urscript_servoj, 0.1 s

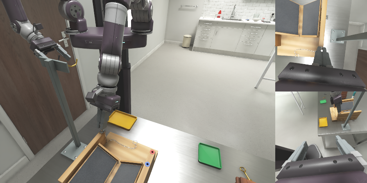R joints 50 24 27 130 64 50 -3, 287 -219 1117, 32 70 -64, 92 -39 3, 94. L joints -18 66 0 83 26 12 140, 576 4 981, 29 -19 -94, -55 -84 0, 5. Torso joints 889. Base. Camera 950 106 1377, -83 6 -56, 6 100 1
servoj([0.8794, 0.4166, 0.4665, 2.2669, 1.1226, 0.8758, -0.0482]) # right
rq_move(0) # right
servoj([-0.3069, 1.1581, 0.0005, 1.4535, 0.4547, 0.2058, 2.4389]) # left
rq_move(242) # left
set_torso([0.889])
set_base([0.000, 0.000, 0.0000])

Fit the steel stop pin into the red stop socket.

servoj([0.8806, 0.4167, 0.4665, 2.2669, 1.1216, 0.8760, -0.0485]) # right
servoj([-0.3074, 1.1438, -0.0060, 1.4643, 0.4333, 0.2143, 2.4610]) # left
rq_move(255) # left
set_base([0.000, 0.000, 0.0001])
